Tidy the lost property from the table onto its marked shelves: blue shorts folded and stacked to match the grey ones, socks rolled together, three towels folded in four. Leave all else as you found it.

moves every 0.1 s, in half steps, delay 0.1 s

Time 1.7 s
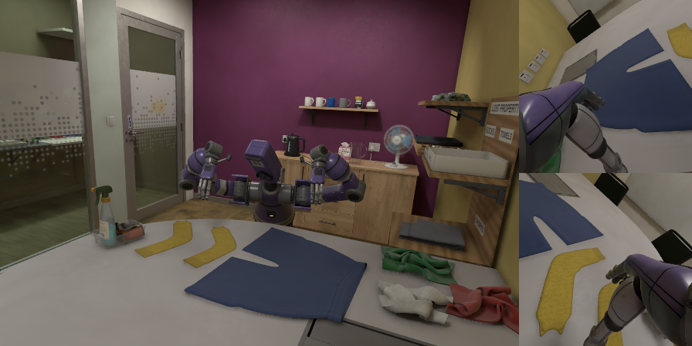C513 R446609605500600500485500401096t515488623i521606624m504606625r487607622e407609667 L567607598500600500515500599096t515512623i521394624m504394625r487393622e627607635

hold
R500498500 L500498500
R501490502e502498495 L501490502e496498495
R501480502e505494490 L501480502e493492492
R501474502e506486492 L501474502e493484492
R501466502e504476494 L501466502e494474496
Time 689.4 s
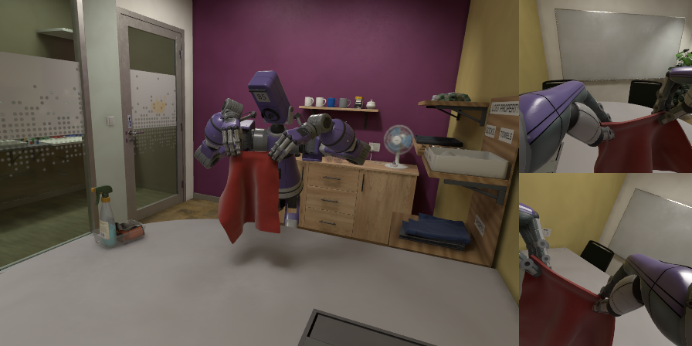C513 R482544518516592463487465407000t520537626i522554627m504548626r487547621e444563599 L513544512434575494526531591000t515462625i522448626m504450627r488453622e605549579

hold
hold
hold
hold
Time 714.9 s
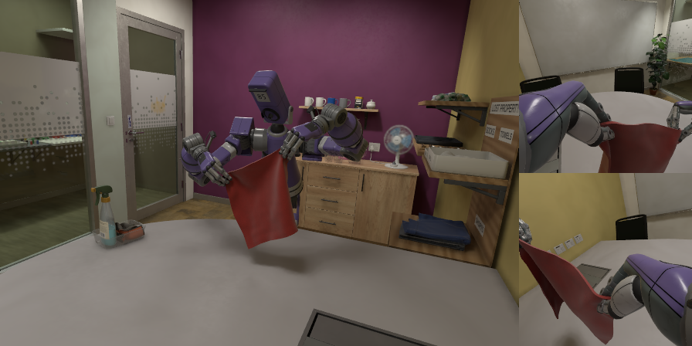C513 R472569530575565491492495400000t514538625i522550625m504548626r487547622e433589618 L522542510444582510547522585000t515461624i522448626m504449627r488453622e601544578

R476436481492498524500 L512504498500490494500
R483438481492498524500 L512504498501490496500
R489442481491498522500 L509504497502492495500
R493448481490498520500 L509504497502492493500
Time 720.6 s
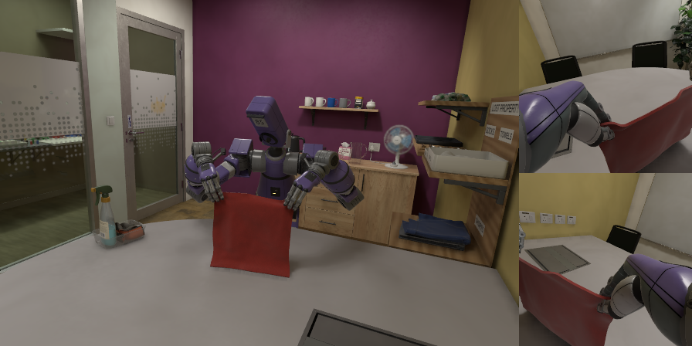C513 R467588527539590481502479402000t514539625i522550626m504548626r487547622e433606607 L529588515454589501536518592000t515461624i522448626m504449627r488453622e603598576

R506524547504500501500 L512526545502500499500
R508532546506500500500 L512534545504500499500
R508538546506500500500 L510540547
R506538547506500500500 L510538545504500499500
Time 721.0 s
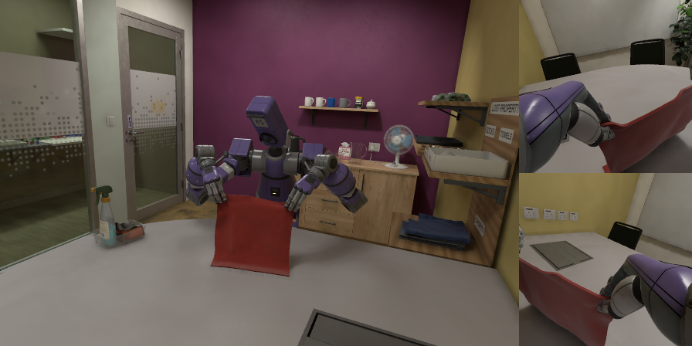C513 R469593537539590483501481402000t514539625i522550626m504548626r487547622e430613612 L531594524454589501536517592000t515461624i522448626m504449627r488453622e609603581

R506538547508498499500 L510538545504500499500
R507538544509498501500 L512538545506500498500
R505538538509500501500 L510540539508500497500
R505538532508500499500 L506538530508502497500
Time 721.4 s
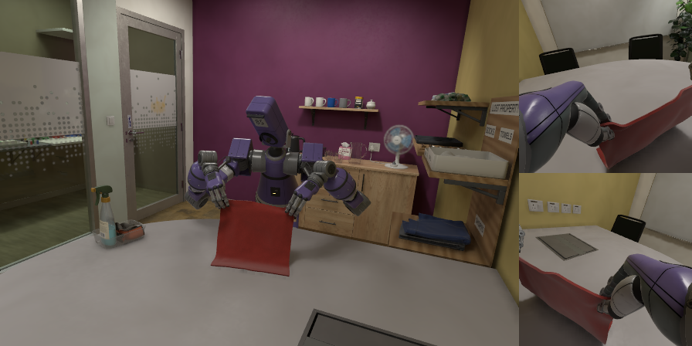C513 R471602546539591487502486401000t514539625i522550626m504548626r487547622e428619619 L533602534454589503535515592000t515461624i522448626m504449627r488453622e615608588

R504538528508500499500 L507538525508502497500
R503538527509500501500 L507538525508500497500
R503538527509500501500 L507540527509500497500
R502536525509500501500 L507536525507500495500
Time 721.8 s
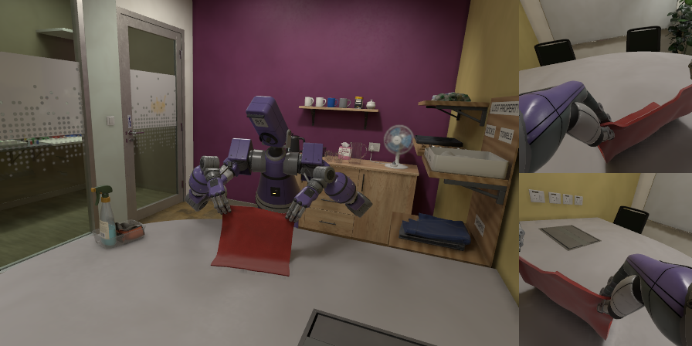C513 R472610553539592492501491400000t514539625i522550626m504548626r487547622e427623625 L534610540456589508536510593000t515461624i522448626m504449627r488453622e619611592

R502524516 L503524516505500496500
hold
hold
L503498501500500500500
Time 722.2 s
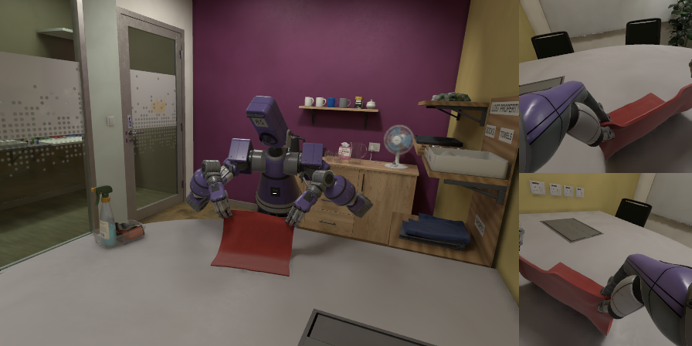C513 R473615556539592495501495400000t514539625i522550626m504548626r487547622e427626628 L535615544458590511536506593000t515461624i522448626m504449627r488453622e620613594

L503498501
hold
hold
hold
R497510491507500502500 L500510489506500494500
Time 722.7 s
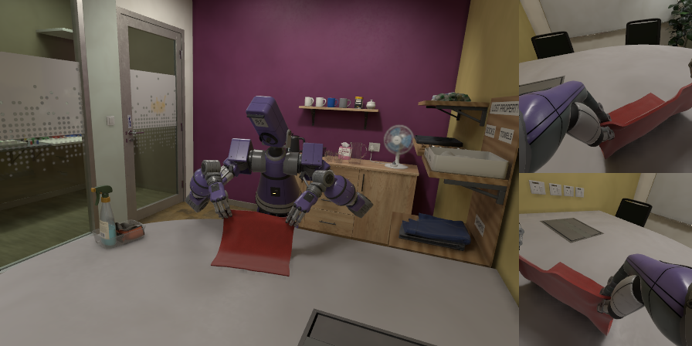C513 R473615556539592496501495400000t514539625i522550626m504548626r487547622e427626628 L535615544457590511536506593000t515461624i522448626m504449627r488453622e620613594

R493520481514502504500 L496520478511500490500
R491526474518502504500 L494524472514498486500
R493524473519502506500 L495524474514498486500
R494524477517504507500 L496524476514498485500
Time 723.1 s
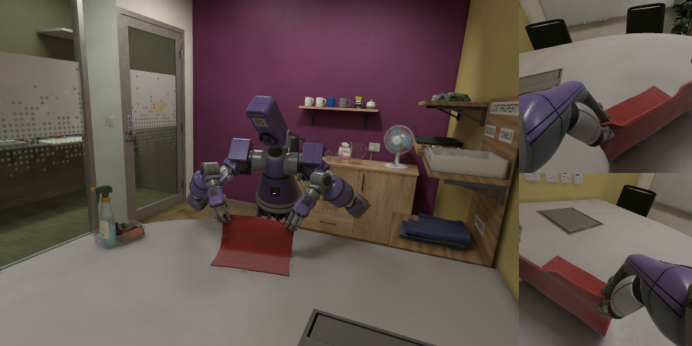C513 R472620552537593505500505400000t514539625i522550626m504548626r487547622e428624625 L534620540464592518535496593000t515461624i522448626m504449627r488453622e616612591

R494524477517504505500t506541477 L498526475514498485500
R493526475519504506500 L497526473514498486500
R493528475522504507500 L495528474516498486500
R494528477522504507500 L495528474518498485500
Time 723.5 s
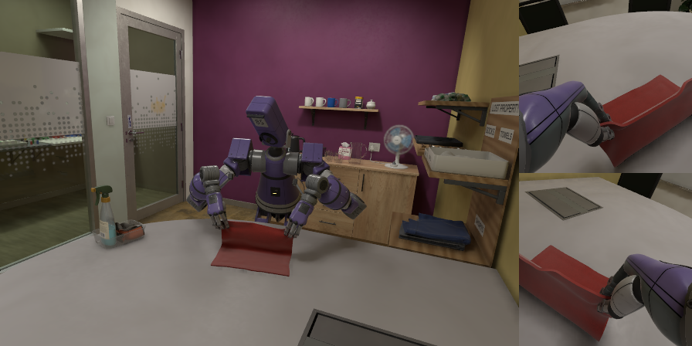C513 R471625547533593517497519402000t514539625i522550626m504548626r487547622e431622619 L533625535473592528533482593000t515461624i522448626m504449627r488453622e609611585

R492526477521502505500 L495526474518496485500
R491526475523502505500 L495526474518496485500
R493528475523504505500e513474470 L498528475517498483500
R494528477519504506500e505468473 L498528475518498485500
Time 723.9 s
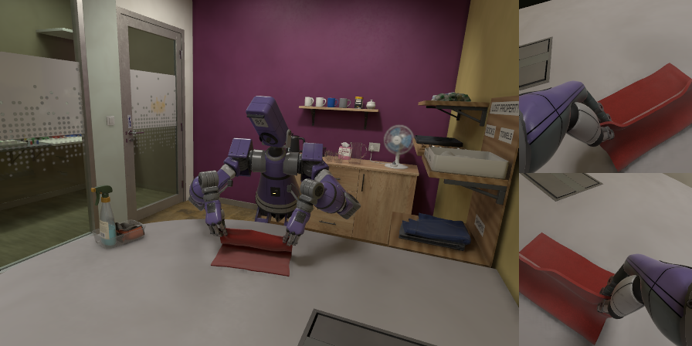C513 R469631543531590531495534406000t514539625i522550626m504548626r487547622e434618613 L532631530481590539529467590000t515461624i522448626m504448627r488453622e601609580

R494526477517502507500e510470473 L497526473514498486500
R493524475517502507500 L497526473514498486500
R493526475518502504500 L498526475514498486500
R494526477518502504500 L498524475515498488500
